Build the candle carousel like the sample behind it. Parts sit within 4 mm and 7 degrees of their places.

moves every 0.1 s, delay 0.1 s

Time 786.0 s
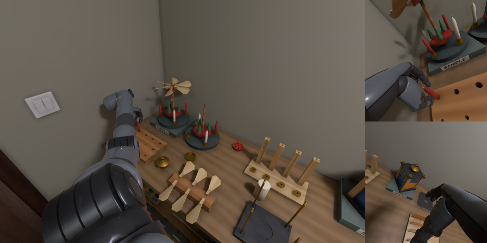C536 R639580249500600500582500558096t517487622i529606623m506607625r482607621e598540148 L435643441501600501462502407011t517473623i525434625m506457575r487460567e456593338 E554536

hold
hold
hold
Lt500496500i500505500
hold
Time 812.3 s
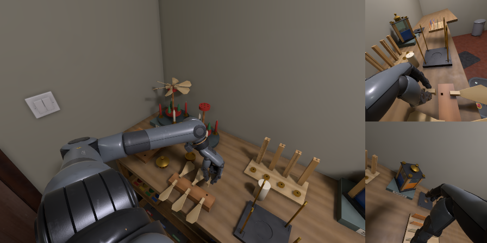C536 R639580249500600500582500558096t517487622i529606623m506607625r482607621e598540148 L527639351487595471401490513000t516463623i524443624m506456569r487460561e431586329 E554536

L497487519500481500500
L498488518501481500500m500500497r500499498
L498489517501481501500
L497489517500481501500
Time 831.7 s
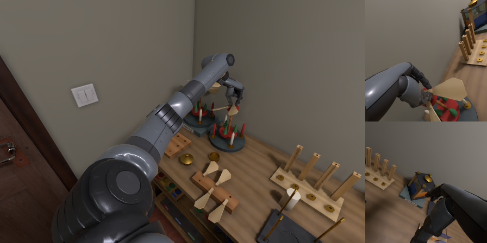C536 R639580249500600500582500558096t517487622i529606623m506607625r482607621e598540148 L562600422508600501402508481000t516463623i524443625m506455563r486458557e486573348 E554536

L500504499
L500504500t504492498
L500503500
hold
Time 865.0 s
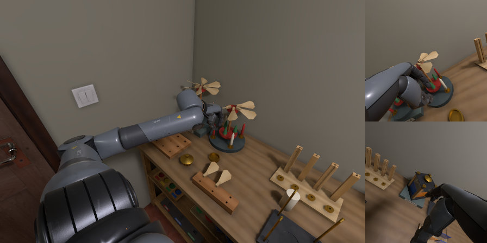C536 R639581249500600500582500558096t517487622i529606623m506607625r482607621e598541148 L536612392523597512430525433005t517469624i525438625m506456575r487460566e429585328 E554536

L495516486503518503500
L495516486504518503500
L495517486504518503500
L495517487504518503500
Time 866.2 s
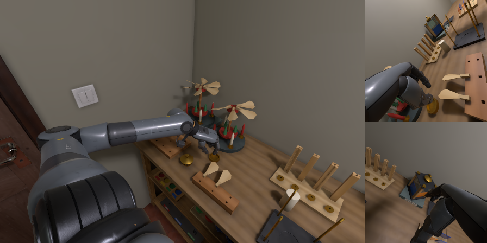C536 R639581249500600500582500558096t517487622i529606623m506607625r482607621e598541148 L530634375518598512402517511005t517469624i525438625m506456575r487460566e424577328 E554536

L495522485504517503500
L495525483503516503500
L495525483502511502500
L496520486501506501500
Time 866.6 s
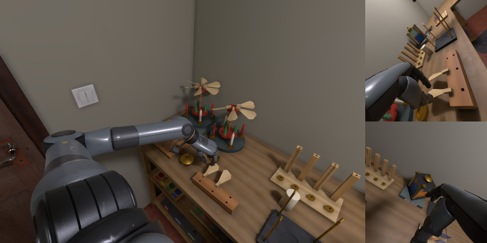C536 R639581249500600500582500558096t517487622i529606623m506607625r482607621e598541148 L528644368517598512407512535005t517469624i525438625m506456575r487460566e425581327 E554536

L497511492
hold
hold
hold
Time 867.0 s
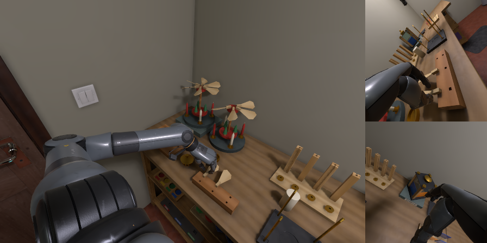C536 R639581249500600500582500558096t517487622i529606623m506607625r482607621e598541148 L527648365517598512408511538005t517469624i525438625m506456575r487460566e425582326 E554536

hold
Le501515493
L500499500e502526487
Le504528486
Le506526487
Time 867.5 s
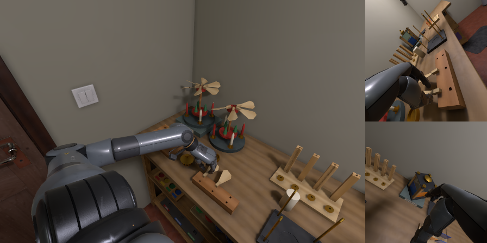C536 R639581249500600500582500558096t517487622i529606623m506607625r482607621e598541148 L527648365517598512408511538005t517469624i525438625m506456575r487460566e426591322 E554536

hold
Le502507497
hold
L500500500
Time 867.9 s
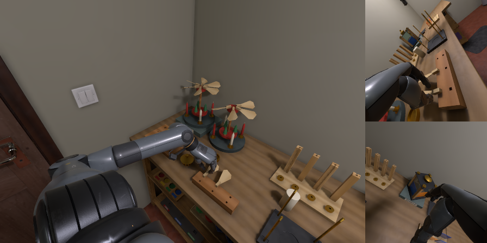C536 R639581249500600500582500558096t517487622i529606623m506607625r482607621e598541148 L527648365517598512408511538005t517469624i525438625m506456575r487460566e427595320 E554536

hold
hold
L499502499t500503500i500497500
L498505497501501500500
L498508496
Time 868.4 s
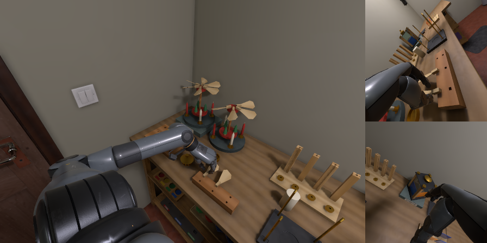C536 R639580249500600500582500558096t517487622i529606623m506607625r482607621e598541148 L526649365517598513408511539008t517471624i525436625m506456575r487460566e426595319 E554536

L498508497
L499506499
hold
hold
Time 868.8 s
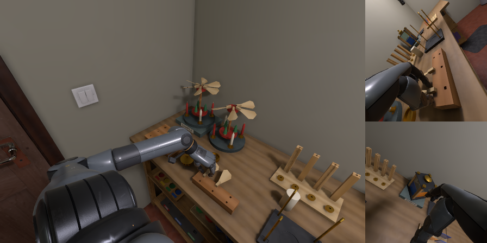C536 R639580249500600500582500558096t517487622i529606623m506607625r482607621e598541148 L526651364517598513408511539010t517472624i525435625m506456575r487460566e426596319 E554536

Lt500497500i500502500
Lt500493500i499506500
hold
Lt500494500i499507500
Lt500494500i499507500
Lt500495500i499503500
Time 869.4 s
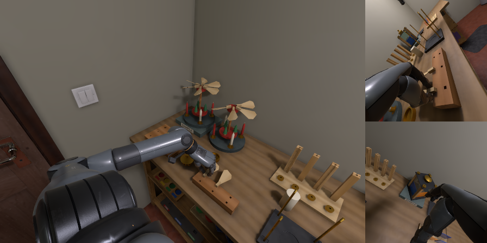C536 R639580249500600500582500558096t517487622i529606623m506607625r482607621e598541148 L526651364517598513408510539000t516465624i525441626m506456575r487460566e426596318 E554536

Lt501497499i500504498
Lt501494497i499508496m500500499r500500499
Lt502490496i499512495m500500497r500500497
L500495500
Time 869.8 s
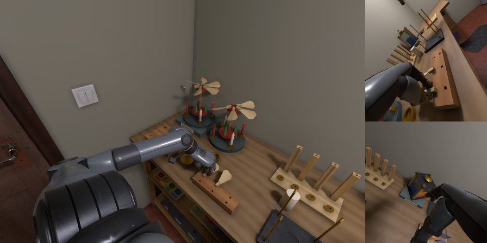C536 R639580249500600500582500558096t517487622i529606623m506607625r482607621e598541148 L526651364517598513408511539000t516464624i524443625m506456574r487460566e426596318 E554536

L500487500t502491497m500500497r500500497
L500480501m500500497r500500497
L501475503m500500497r500500497
L502468507500498500500
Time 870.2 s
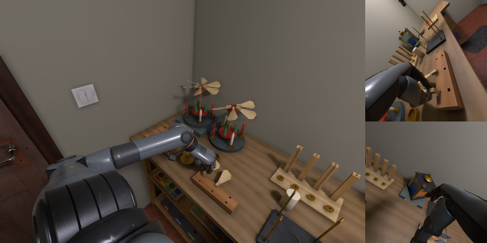C536 R639580249500600500582500558096t517487622i529606623m506607625r482607621e598541148 L526645364517598513408511539000t516464623i524444625m506456570r487460562e425593320 E554536

L503459511500497500500i499509497m500500497r500500497
L504453512501495500500
L505451512501494500500
L506450513501493499500m500500497r500499498
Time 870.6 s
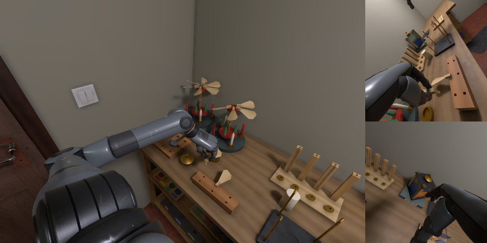C536 R639580249500600500582500558096t517487622i529606623m506607625r482607621e598541148 L528627369516598515406510533000t516464623i524444625m506456567r487460559e426588324 E554536

L507452516501492499500
L510454520501492500500
L513458524501493500500i499510496m500499498r500499499
L516462528501493499500e518478522
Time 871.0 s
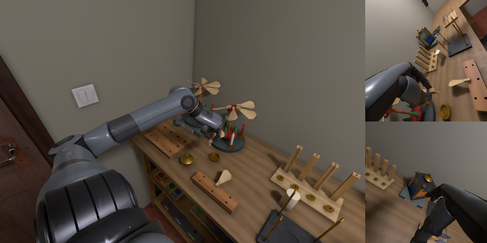C536 R639580249500600500582499558096t517487622i529606623m506607625r482607621e598541148 L532606377515597518403511523000t516463623i524444625m506456564r487459557e430581331 E554536

L520467532501492499500
L523472535502492499500
L525478538502492499500
L528483540502492499500
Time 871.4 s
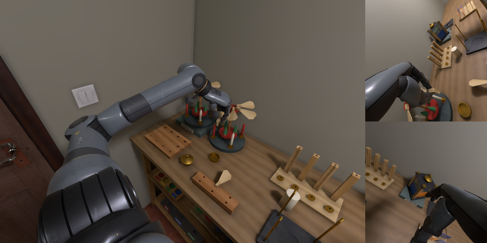C536 R639581249500600500582499558096t517487622i529606623m506607625r482607621e598541148 L541592391513597521401511511000t516464623i524444625m506455563r487458557e441572341 E554536

L529488541502493499500
L529493542502493499500
L529498543502492499500
L528504544502492499500
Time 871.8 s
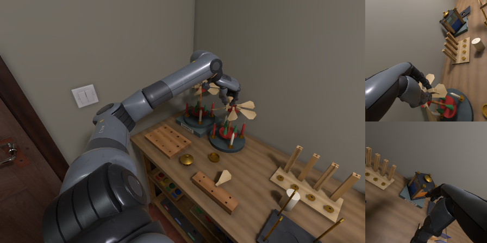C536 R639581249500600500582499558096t517487622i529606623m506607625r482607621e598541148 L553587410512596524401512500000t516464623i524444625m506455563r487458557e460570348 E554536

L526510544502493499500
L523516542502494499500
L520521539502495499500
L515522531502497500500
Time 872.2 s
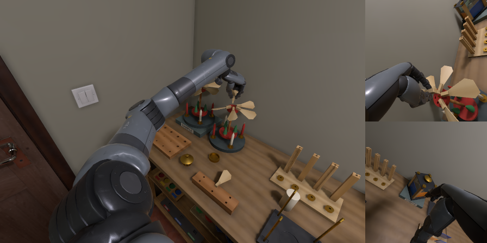C536 R639581249500600500582499558096t517487622i529606623m506607625r482607621e598541148 L563592428510596526401513490000t516464623i524444625m506455563r487458557e482568349 E554536

L510519521
L505512511
hold
hold
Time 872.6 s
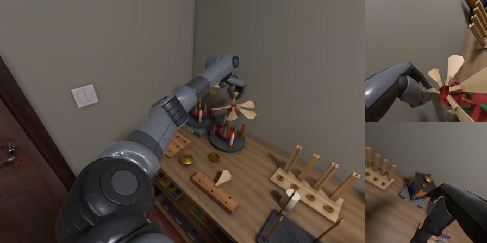C536 R639581249500600500582500558096t517487622i529606623m506607625r482607621e598541148 L566598436510596527401513489000t516464623i524444625m506455563r487458557e492565348 E554536

L500501500t504491498r500499500
hold
hold
L501501500501498501500
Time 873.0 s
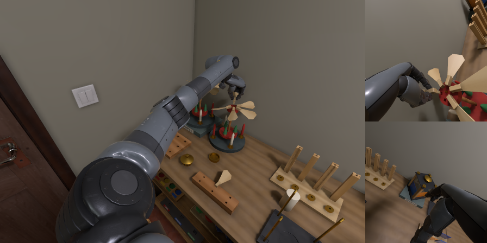C536 R639581249500600500582500558096t517487622i529606623m506607625r482607621e598541148 L567599436510596528401513489000t516464624i524444625m506455563r486457557e492566348 E554536

L501503500501497503500
L500503500500497504500
L501503500500497503500
L501504500
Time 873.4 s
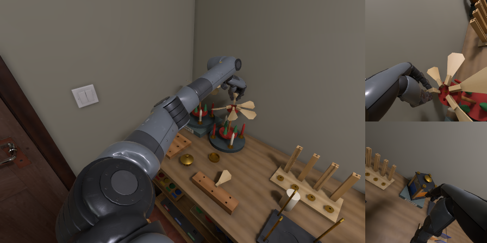C536 R639581249500600500582500558096t517487622i529606623m506607625r482607621e598541148 L567600436504596529402509485000t516464624i524444625m506455563r486457557e493566348 E554536

L500504500
L500504501
L500504500
L500503500
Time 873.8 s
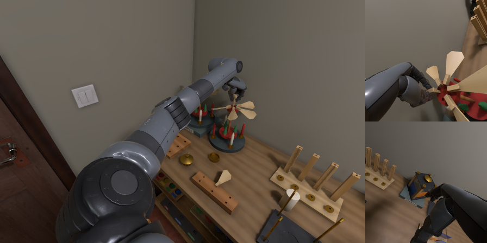C536 R639581249500600500582500558096t517487622i529606623m506607625r482607621e598541148 L567601437503596529402508484000t516464624i524444625m506455563r486457557e493566348 E554536

hold
hold
hold
hold
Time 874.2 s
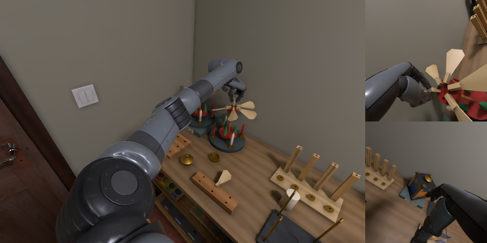C536 R639581249500600500582500558096t517487622i529606623m506607625r482607621e598541148 L567602437504596529402508484000t516464624i524444625m506455563r486457557e493567348 E554536

L500497499
L500495499
hold
hold
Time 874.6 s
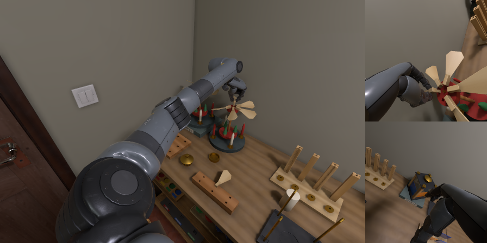C536 R639581249500600500582500558096t517487622i529606623m506607625r482607621e598541148 L567601436504596529402508484000t516464624i524444625m506455563r486457557e493566348 E554536

hold
L500499500504501500500
L500499499508503500500t502489497i499508497
L499500498509503499500
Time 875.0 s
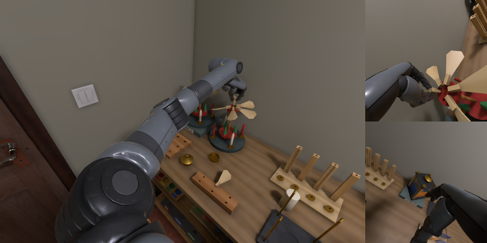C536 R639581249500600500582500558096t517487622i529606623m506607625r482607621e598541148 L567601437504594534401509487000t516464624i524444625m506455563r486457557e489569348 E554536

L499499498508502499500
L499499498506502499500
L500500498504502499500
hold
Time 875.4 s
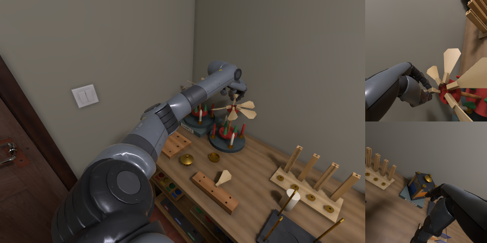C536 R639581249500600500582500558096t517487622i529606623m506607625r482607621e598541148 L567600436507590543401512491000t516464624i524444625m506455563r486457557e483572349 E554536

L500502500
L500503500
L500504500
L500503500
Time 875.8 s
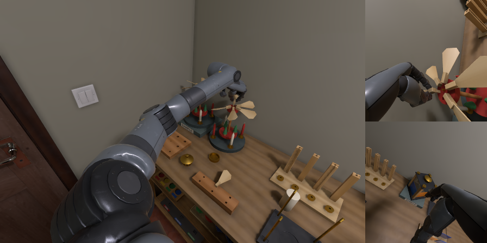C536 R639581249500600500582500558096t517487622i529606623m506607625r482607621e598541148 L567601436507590543401512491000t516464624i524444625m506455563r486457557e483573348 E554536

hold
hold
hold
L499501499503498498500
L499503499506496495500
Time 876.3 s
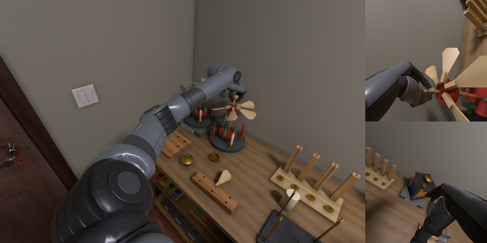C536 R639581249500600500582500558096t517487622i529606623m506607625r482607621e598541148 L567602436507590544401512491000t516464624i524444625m506455563r486457557e482574348 E554536

L498506499505497496500
L498506500
L500505500
hold
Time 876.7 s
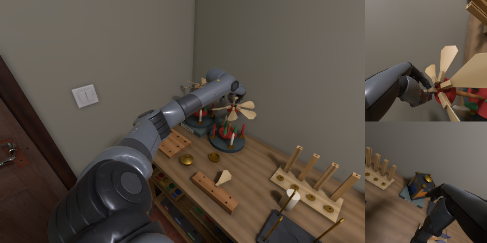C536 R639581249500600500582500558096t517487622i529606623m506607625r482607621e598541148 L567604436509587549402517488000t516463624i524444625m506455563r486457557e478577348 E554536

L500500499
hold
hold
Lt504490497
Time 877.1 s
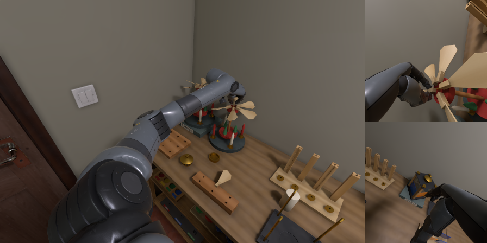C536 R639581249500600500582500558096t517487622i529606623m506607625r482607621e598541148 L567604436509587549402517488000t516463624i524444625m506455563r486457557e478577348 E554536

hold
Lt502495499i500505499
L500500500t499500500i500501500
Lt499501500i500499500
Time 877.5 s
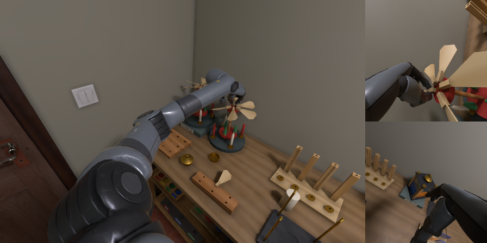C536 R639581249500600500582500558096t517487622i529606623m506607625r482607621e598541148 L567604436509587549402517488000t516464624i524443625m506455563r486457557e478577348 E554536

Lt500502500i500499500
Lt500502500i500498500
L500500500500501500500t500503500i500497500
Lt500503500i500497500
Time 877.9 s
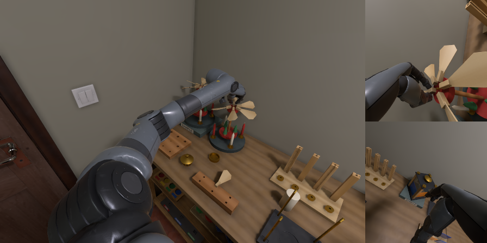C536 R639581249500600500582500558096t517487622i529606623m506607625r482607621e598541148 L567604436509587549402517488002t515466624i525441625m506455563r486457557e478577348 E554536

L500499500500500500500t501502500m500501505r500501504
L500496500m500502507r500501505
L500489500m500502508r500501505
L498485495m500500506r500501505
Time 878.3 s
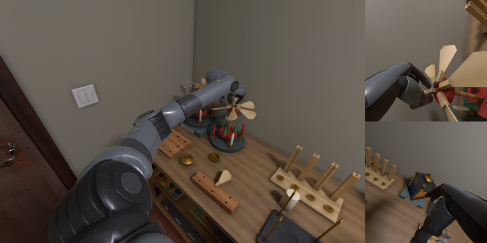C536 R639581249500600500582500558096t517487622i529606623m506607625r482607621e598541148 L567603436509587549402517489004t516469624i525439625m506457568r487458560e478576348 E554536

L496485486499500500500t501500500m500499505r500501505
L492487474497501501500r500501504e475496501
L488486463495503502500
L485490455492505504500
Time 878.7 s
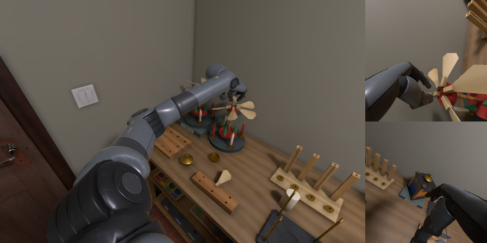C536 R639581249500600500582500558096t517487622i529606623m506607625r482607621e598541148 L564597428509588547402516489005t517469624i525439625m506456574r487460566e468574348 E554536

L484494452489507505500
L484500451488508506500
L484507452487509506500
L484513453486509506500
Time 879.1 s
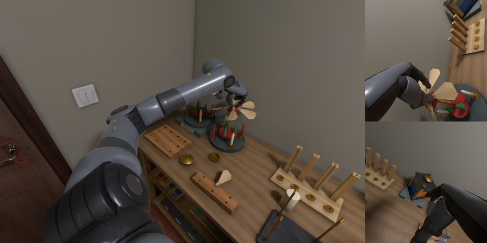C536 R639581249500600500582500558096t517487622i529606623m506607625r482607621e598541148 L557595407507594532400508498005t517469624i525439625m506456575r487460566e456572347 E554536

L484516454486508506500
L484519455487508506500
L485523456487509506500
L486528459486509506500
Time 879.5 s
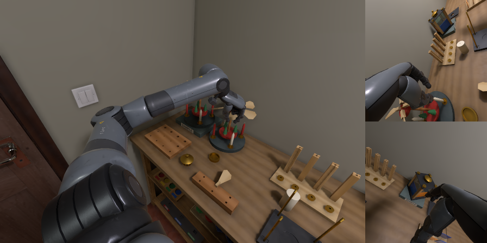C536 R639581249500600500582500558096t517487622i529606623m506607625r482607621e598541148 L550603386501599514400500509005t517469624i525439625m506456575r487460566e448572344 E554536

L487533462486508506500
L488537466487508506500
L489540469487509506500
L491543472487509506500
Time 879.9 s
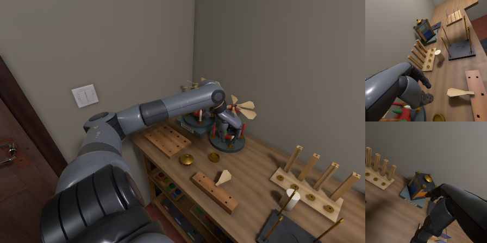C536 R639581249500600500582500558096t517487622i529606623m506607625r482607621e598541148 L544617370493600495403494522005t517469624i525439625m506456575r487460566e446578341 E554536

L493545476487508506500
L494546478488507505500
L494545480491506504500
L495539484494504503500
